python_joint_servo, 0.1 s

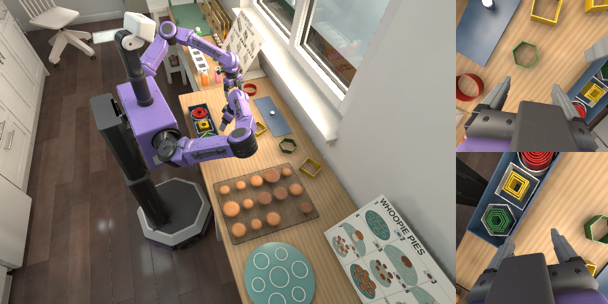R joints 119 37 63 114 -34 -75 -40, 402 -53 941, -17 27 -95, 84 54 0, 76. L joints 125 30 55 95 -34 -73 -5, 528 85 970, 5 -22 -98, -97 -25 1, 86. Torso joints 702. Base. Camera -15 -883 1928, 28 53 -80, 89 -46 0
right.servo_j([2.074, 0.646, 1.098, 1.983, -0.598, -1.302, -0.696])
right.gripper.move(0.076)
left.servo_j([2.180, 0.519, 0.959, 1.663, -0.595, -1.275, -0.095])
left.gripper.move(0.086)
torso.move(0.702)
base.move(0.000, 0.000, 0.000)

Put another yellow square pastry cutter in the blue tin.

right.servo_j([2.117, 0.788, 1.031, 1.977, -0.621, -1.423, -0.749])
left.servo_j([2.085, 0.345, 1.022, 1.519, -0.602, -1.196, -0.093])
